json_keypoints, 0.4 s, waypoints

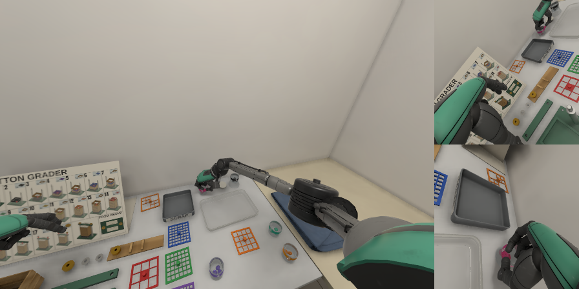R 623 -197 48, 10 -8 -99, 61 79 0, 2, tips 17 34 106, 18 58 108, 6 43 67, -10 41 60, -21 40 54. L 403 270 251, 1 0 -100, -87 49 -1, 96, tips 15 12 123, 24 -105 124, 6 -106 125, -10 -40 66, -22 -39 60. Base. Camera 105 -35 617, 80 -35 -48, -39 -92 2
{"right": {"points": [611.5, -187.2, 166.9, 616.4, -205.5, 47.9, 629.8, -188.1, 47.8], "thumb": [17.5, 33.9, 105.9], "index": [18.3, 58.4, 107.9], "middle": [6.5, 43.5, 67.5], "ring": [-9.7, 41.5, 59.8], "little": [-21.3, 40.3, 54.5]}, "left": {"points": [402.2, 269.1, 370.5, 352.5, 297.7, 250.2, 453.9, 241.3, 250.8], "thumb": [15.1, 12.3, 123.0], "index": [23.9, -105.4, 124.3], "middle": [6.0, -106.2, 125.3], "ring": [-10.2, -39.7, 66.0], "little": [-21.7, -38.6, 59.8]}, "base": [0.0, 0.0, 0.000]}

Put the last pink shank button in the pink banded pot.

{"right": {"points": [641.2, -185.1, 166.6, 646.5, -204.0, 47.8, 660.6, -189.2, 47.8], "thumb": [17.7, 35.4, 105.1], "index": [18.3, 55.5, 106.6], "middle": [6.4, 43.5, 67.4], "ring": [-9.9, 41.0, 60.1], "little": [-21.0, 39.7, 54.9]}, "left": {"points": [401.5, 268.3, 370.9, 351.9, 296.8, 250.5, 453.2, 240.4, 251.2], "thumb": [15.1, 12.0, 123.1], "index": [23.1, -105.7, 124.2], "ring": [-10.2, -39.8, 65.9], "little": [-21.2, -38.5, 61.2]}, "base": [-0.1, 0.4, 0.000]}
